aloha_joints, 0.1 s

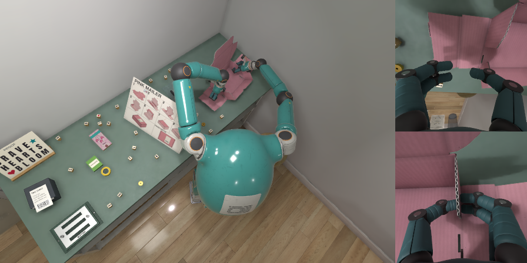R joints 91 42 -59 46 101 -49 53, 763 -132 835, 44 52 -73, 76 -65 -1, 0, tips 0 -10 129, 12 5 129, -12 5 130. L joints 142 46 -117 107 -69 52 36, 482 38 908, 13 -7 -99, 75 -65 14, 28, tips 0 23 130, 12 -22 131, -12 -23 131. Torso joints 411. Base. Camera -311 359 2133, 40 -14 -91, -6 -99 12
[2.486, 0.808, -2.043, 1.863, -1.211, 0.905, 0.628, 0.23, 0.000, 0.023, 0.130, 0.012, -0.022, 0.131, -0.012, -0.023, 0.131, 1.586, 0.731, -1.036, 0.806, 1.764, -0.849, 0.920, 0.00, 0.000, -0.010, 0.129, 0.012, 0.005, 0.129, -0.012, 0.005, 0.130, 0.411, 0.000, 0.000, 0.000]

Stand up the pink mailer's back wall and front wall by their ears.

[2.448, 0.634, -1.971, 1.609, -1.092, 1.063, 0.529, 0.23, 0.000, 0.024, 0.130, 0.012, -0.021, 0.131, -0.012, -0.023, 0.131, 1.587, 0.726, -1.023, 0.799, 1.770, -0.841, 0.909, 0.00, 0.000, 0.007, 0.116, 0.012, -0.009, 0.119, -0.012, -0.006, 0.123, 0.411, 0.000, 0.000, 0.001]
